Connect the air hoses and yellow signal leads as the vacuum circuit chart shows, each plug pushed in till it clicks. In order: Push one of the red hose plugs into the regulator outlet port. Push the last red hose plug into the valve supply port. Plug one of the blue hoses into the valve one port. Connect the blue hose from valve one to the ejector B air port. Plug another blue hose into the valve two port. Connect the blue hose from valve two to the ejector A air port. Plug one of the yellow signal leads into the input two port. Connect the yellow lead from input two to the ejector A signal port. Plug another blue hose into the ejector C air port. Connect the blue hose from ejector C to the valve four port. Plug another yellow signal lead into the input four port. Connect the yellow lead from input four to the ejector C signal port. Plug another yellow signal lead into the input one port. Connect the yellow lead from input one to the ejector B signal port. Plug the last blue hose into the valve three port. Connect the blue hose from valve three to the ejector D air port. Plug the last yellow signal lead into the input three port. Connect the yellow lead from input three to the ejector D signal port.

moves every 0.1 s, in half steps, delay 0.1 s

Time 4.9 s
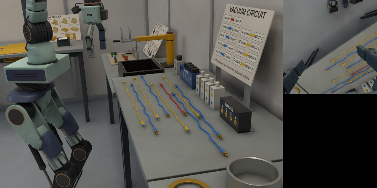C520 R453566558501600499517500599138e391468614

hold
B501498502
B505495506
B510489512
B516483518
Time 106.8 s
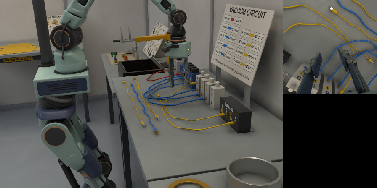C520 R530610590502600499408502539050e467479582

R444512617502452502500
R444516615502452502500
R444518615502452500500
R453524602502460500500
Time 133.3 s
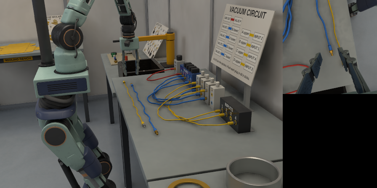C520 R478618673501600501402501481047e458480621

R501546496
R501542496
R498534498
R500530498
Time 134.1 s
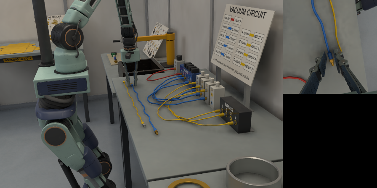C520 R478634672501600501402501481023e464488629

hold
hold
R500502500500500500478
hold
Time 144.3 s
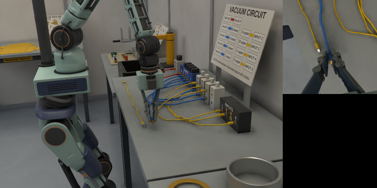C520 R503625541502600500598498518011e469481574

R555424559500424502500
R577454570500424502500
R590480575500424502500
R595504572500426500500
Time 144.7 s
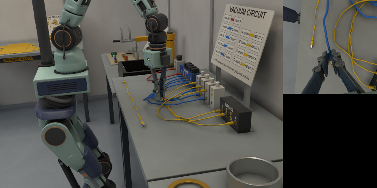C520 R515608553501600499574500567011e461475582

R600520569502424498500
R597536562502426498500
R596548558500426498500e570556491
R591560553500430498500
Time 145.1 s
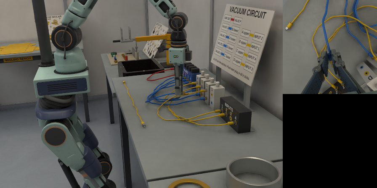C520 R535612568500600500527500596011e473483583

R589572544500440498500
R574568535500458498500
R555550522501480496500
R531524509
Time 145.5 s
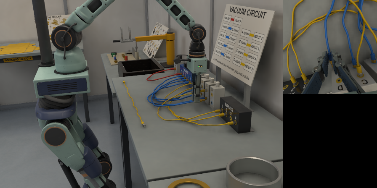C520 R555627579499600499481500598011e490500583

R512508501
hold
hold
hold
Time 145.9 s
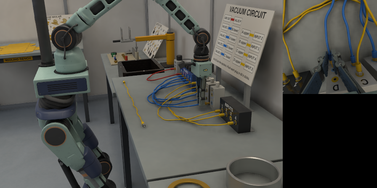C520 R558629579501600500481501598011e491502583

hold
R508500502
R514502503
R518502504
R516500501
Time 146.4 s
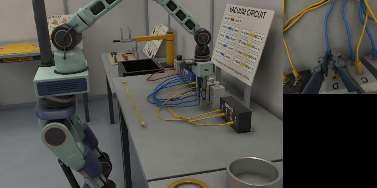C520 R559629580501600500481500598011e492503583

R520498502500500498500
R526498504501500494500
R532496505502500490500
R534494505502500490500
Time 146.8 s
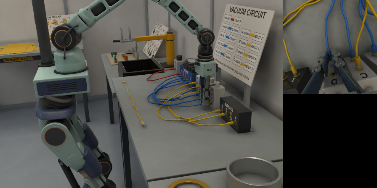C520 R562629580501600500481500598011e493505583

R534494505500500490500
hold
R510498502499500496500
R498500500500500502500
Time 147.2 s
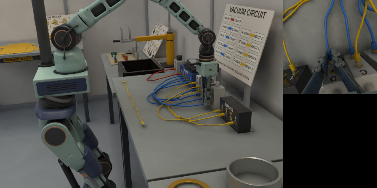C520 R564629581502600500481500598011e493506583

R496502499499500504500
R496502499
hold
hold
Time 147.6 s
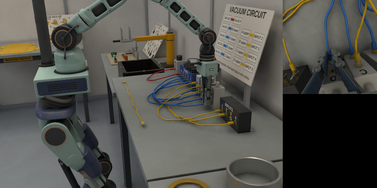C520 R564629581501600500481500598011e494506583

R496502499500500502512
hold
hold
hold
hold
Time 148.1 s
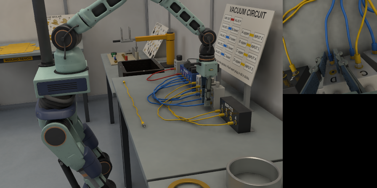C520 R563629580500600500481500598023e494506583

hold
R498484500
R492456498
R474434490500514500500
R445426480500538500500
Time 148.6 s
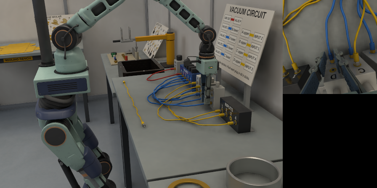C520 R562623580500600500482500598023e489500584

R421434470500558500500
R406452461500566500500
R401470456500568500527
R398482453502568502500
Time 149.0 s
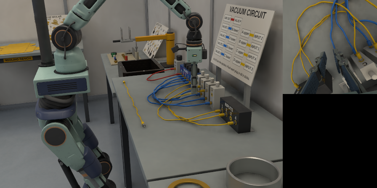C520 R544611573502600500525500597023e474484584

R396490451502568502500
R395498448500568502500
R399504449500566502500
R397508449500568502500
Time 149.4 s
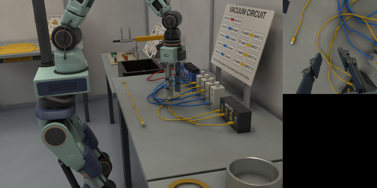C520 R522609562502600500569499572050e462476583

R399514447500568502500
R399522447500568502500
R418528455500556502500
R439532468500536502500
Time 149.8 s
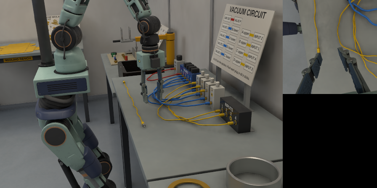C520 R500613550502600500596498529050e456473580

R465526482500518502500
R487512493
hold
hold
